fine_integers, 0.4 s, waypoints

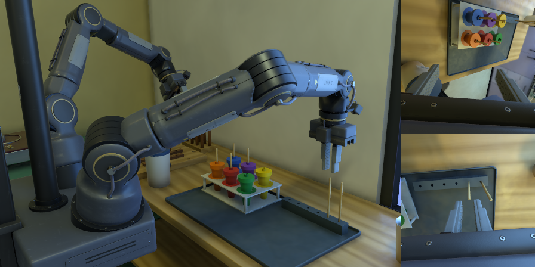R 618 -315 981, 0 0 -100, 0 -100 0, 18. L 519 231 1059, 1 -65 -76, 0 -76 65, 91. Base. Camera -244 -947 1380, 55 78 -28, 81 -58 -4
61779,-31453,98106,-31396,-45,-45,1792,51885,23056,105916,24399,51,75,9105,0,0,0

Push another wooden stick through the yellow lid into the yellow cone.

61829,-31564,93487,-31393,-44,-42,1792,51884,23054,105915,24394,51,75,9105,2,3,1
